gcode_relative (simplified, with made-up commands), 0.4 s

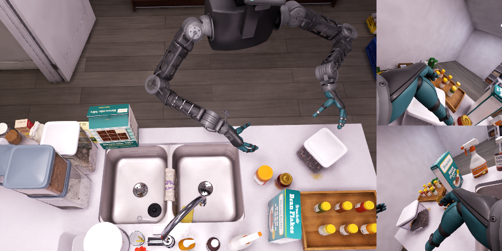R 553 -69 227, -10 91 -41, 98 4 -17, 96, tips 15 -12 123, 21 106 124, 4 106 125, -13 107 122. L 573 264 301, 64 -56 -53, -66 -75 -1, 96, tips 15 12 123, 21 -106 124, 4 -106 125, -13 -107 122. Base. Camera 1028 -450 1515, -41 7 -91, 19 98 -1

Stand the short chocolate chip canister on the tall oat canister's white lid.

T1 G91 G1 X22.4 Y78.9 Z-46.4 A6.1 B4.2 C-3.2 S96.0
T2 G91 G1 X-20.7 Y40.2 Z-62.2 A-9.5 B-2.8 C8.4 S96.0
